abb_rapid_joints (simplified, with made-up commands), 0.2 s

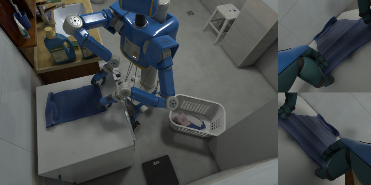R joints 108 28 -105 128 -122 93 -34, 439 -2 872, 17 -6 -98, 93 -32 18, 30, tips 16 24 125, 21 69 126, 4 69 125. L joints 18 46 -16 130 40 -75 23, 516 167 871, 16 -8 -98, -89 41 -18, 30, tips 15 -24 125, 21 -70 125, 4 -69 125. Torso joints 529. Base. Camera 738 655 1909, -38 -34 -86, -72 69 4
T_ROB_R: MoveAbsJ [108.0,27.6,-104.9,128.0,-121.5,92.9,-34.1], v10, fine, tool0;
T_ROB_R: g_MoveTo 30.3;
T_ROB_R: Set_thumb [15.6,24.1,124.5];
T_ROB_R: Set_index [20.9,69.2,125.7];
T_ROB_R: Set_middle [4.0,69.5,125.1];
T_ROB_L: MoveAbsJ [18.0,45.9,-16.3,129.9,40.3,-75.3,23.1], v10, fine, tool0;
T_ROB_L: g_MoveTo 30.1;
T_ROB_L: Set_thumb [15.2,-24.4,124.6];
T_ROB_L: Set_index [20.9,-69.6,125.2];
T_ROB_L: Set_middle [4.0,-69.4,125.0];
Set_torso [528.6];
Set_base [0.0,0.0,0.0];

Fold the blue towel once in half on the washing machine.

T_ROB_R: MoveAbsJ [106.5,30.8,-104.7,126.4,-120.6,88.2,-38.4], v80, fine, tool0;
T_ROB_R: g_MoveTo 30.7;
T_ROB_R: Set_thumb [15.3,23.8,124.5];
T_ROB_R: Set_index [21.0,69.6,125.2];
T_ROB_R: Set_middle [3.9,70.0,125.7];
T_ROB_L: MoveAbsJ [22.2,45.2,-18.8,126.2,41.8,-79.0,23.0], v100, fine, tool0;
T_ROB_L: g_MoveTo 30.6;
T_ROB_L: Set_thumb [15.1,-23.9,124.3];
T_ROB_L: Set_middle [4.0,-70.2,125.0];
Set_base [0.0,-0.1,0.0];
